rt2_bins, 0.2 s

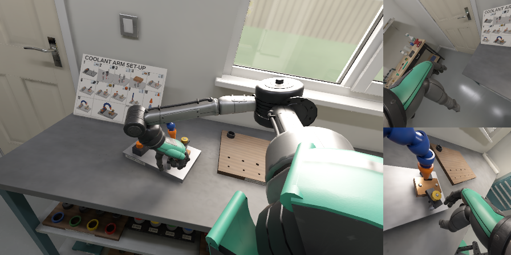R 390 -396 67, 0 -1 -100, -52 -86 1, 42, tips 15 18 124, 23 75 126, 6 76 126, -10 40 66, -21 39 60. L 556 -38 488, 0 0 -100, -100 0 0, 96, tips 15 12 123, 21 -106 124, 4 -106 125, -13 -107 122, -28 -104 102. Base. Head -53 26. Camera 136 -74 487, 45 -72 -53, -79 -60 14

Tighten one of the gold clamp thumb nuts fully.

0 128 128 128 128 128 128 143 128 128 128 128 128 128 128 128 128 128 128 128 128 128 128 128 128 128 128 128 128 0 128 128 128 128 128 128 128 128 128 128 128 128 128 128 128 128 128 128 128 128
